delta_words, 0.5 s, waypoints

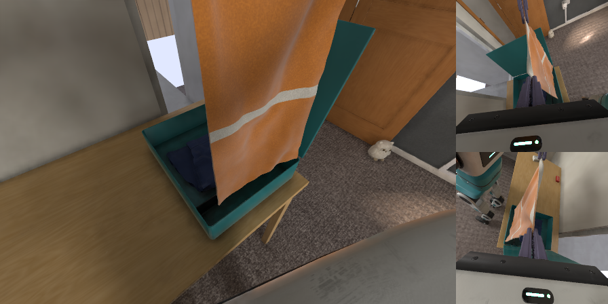R 180 -16 394, -58 81 -12, -58 -31 75, 3. L -38 -16 226, 41 68 60, 59 31 -75, 4. Base. Head -20 49. Camera 1336, 0 75 66, 100 0 0

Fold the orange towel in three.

R left 12 down 19 away 10 tipaway 2 cw 1 tipright 2 open 1 L left 12 down 15 away 10 tipnear 1 tipleft 1 open 1 B500500500
